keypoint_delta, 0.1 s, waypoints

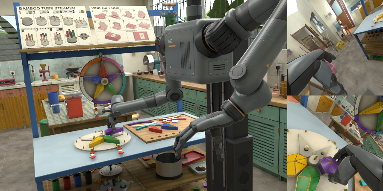R -235 499 1622, 0 100 -1, -40 0 92, 42, tips 17 17 124, 26 76 125, 6 74 124, -13 42 57. L 134 298 694, -20 98 2, 98 20 -9, 96, tips 17 13 122, 29 -106 123, 6 -107 125, -18 -107 121. Base. Camera 1381, -1 18 98, 100 7 0

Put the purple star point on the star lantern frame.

R499521500495500513508500488t502519496i499489499m500491498r500499500 L499500500502499499502501500 B500500500
